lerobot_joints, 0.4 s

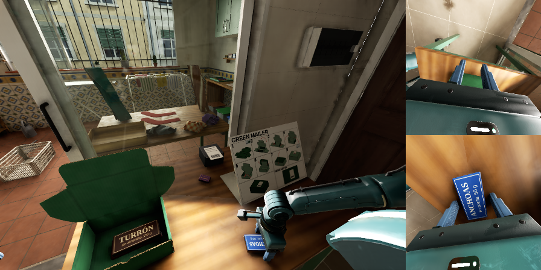R joints 66 79 -108 129 58 -63 -10, 269 -317 12, 0 -1 -100, 93 -37 1, 72. L joints 73 72 -76 106 -95 90 -54, 419 365 161, -1 -1 -100, 100 4 -1, 36. Torso joints 409. Base. Camera 113 -34 582, 81 -32 -50, -37 -93 0
{"right_j1.pos": 66.3, "right_j2.pos": 79.3, "right_j3.pos": -107.6, "right_j4.pos": 129.2, "right_j5.pos": 57.6, "right_j6.pos": -63.0, "right_j7.pos": -9.7, "right_grip.pos": 65, "left_j1.pos": 73.2, "left_j2.pos": 71.7, "left_j3.pos": -76.3, "left_j4.pos": 106.3, "left_j5.pos": -95.0, "left_j6.pos": 89.7, "left_j7.pos": -53.8, "left_grip.pos": 33, "t1.pos": 408.6, "forward.pos": 0.0, "left.pos": 0.0, "turn_left.pos": 0.0}

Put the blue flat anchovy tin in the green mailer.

{"right_j1.pos": 66.2, "right_j2.pos": 79.3, "right_j3.pos": -107.6, "right_j4.pos": 129.2, "right_j5.pos": 57.3, "right_j6.pos": -62.9, "right_j7.pos": -9.0, "right_grip.pos": 37, "left_j1.pos": 73.2, "left_j2.pos": 71.6, "left_j3.pos": -76.3, "left_j4.pos": 106.3, "left_j5.pos": -95.0, "left_j6.pos": 89.7, "left_j7.pos": -53.8, "left_grip.pos": 33, "t1.pos": 408.3, "forward.pos": 0.1, "left.pos": 0.0, "turn_left.pos": 0.0}
